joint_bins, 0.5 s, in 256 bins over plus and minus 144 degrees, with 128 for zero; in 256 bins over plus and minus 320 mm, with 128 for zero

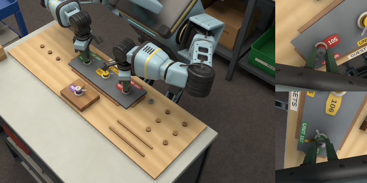R joints 129 37 -82 122 -79 97 -35, 409 -130 61, 0 0 -100, 86 51 0, 23. L joints 141 38 -96 122 -74 87 36, 406 130 61, 0 0 -100, -73 -68 0, 23. Torso joints 335. Base. Camera 1026 804 1097, -46 -45 -76, -70 72 0

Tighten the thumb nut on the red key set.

131 128 125 128 129 126 181 44 124 128 132 128 126 131 75 44 128 128 128 128
